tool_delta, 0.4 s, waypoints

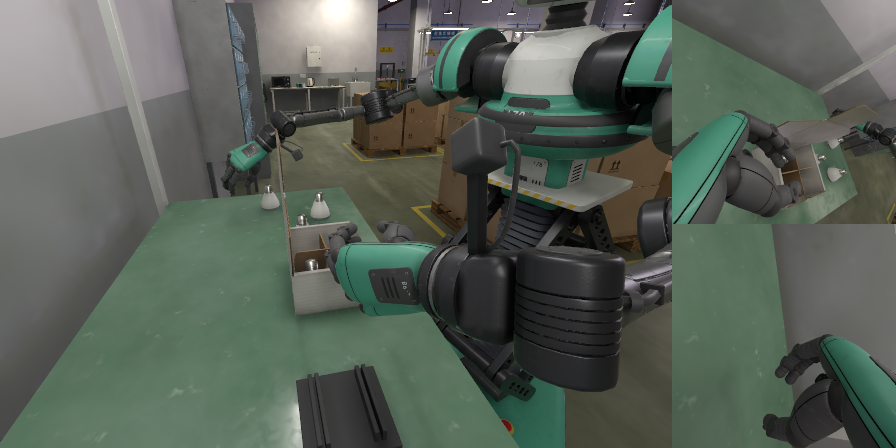R -290 305 896, -43 85 30, -63 -4 -77, 42, tips 15 18 125, 24 75 126, 7 75 126, -10 40 66, -22 39 59. L 35 176 337, 6 16 99, 95 -30 -1, 22, tips 15 -28 125, 24 -65 125, 6 -65 125, -10 -41 66, -21 -39 60. Base. Camera 422, -1 44 90, 100 2 0

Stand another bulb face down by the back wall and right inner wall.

R500499497500500500500t500500500i500501500r500500499l500500500 L500503500500500500500t500500500i500500500m500500500r500500499l500500500 B484533419
